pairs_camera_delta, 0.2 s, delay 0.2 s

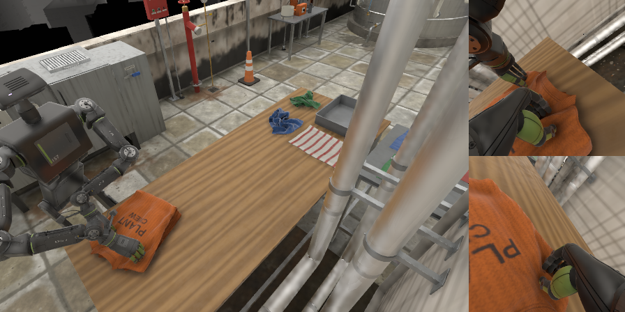R -432 428 1133, 3 73 68, 99 7 -12, 15, tips 16 36 122, 21 65 125, 4 67 125, -13 64 122, -28 66 109. L -597 383 1190, 3 74 68, -74 -44 51, 25, tips 15 -28 124, 21 -68 125, 4 -69 125, -13 -68 121, -27 -70 109. Base. Camera 1113, -4 -73 -68

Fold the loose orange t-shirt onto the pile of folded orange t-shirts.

R: position x=-1 y=+1 z=+1 rotation rx=+0.0 ry=+0.0 rz=+0.1 grip=+9 thumb thumb_x=-1 thumb_y=-9 thumb_z=+2 index index_x=+0 index_y=+1 index_z=+0 middle middle_x=+0 middle_y=+1 middle_z=+1 ring ring_x=+0 ring_y=+3 ring_z=+0 little little_x=+0 little_y=+3 little_z=+0 | L: position x=+0 y=+1 z=+2 rotation rx=+0.1 ry=-0.2 rz=+0.1 grip=-2 thumb thumb_x=+0 thumb_y=-3 thumb_z=+0 index index_x=+0 index_y=+1 index_z=-1 middle middle_x=+0 middle_y=+1 middle_z=+1 ring ring_x=+1 ring_y=+4 ring_z=+0 little little_x=+0 little_y=+4 little_z=+0 | base forward=+0 left=+0 turn_left=+0.0
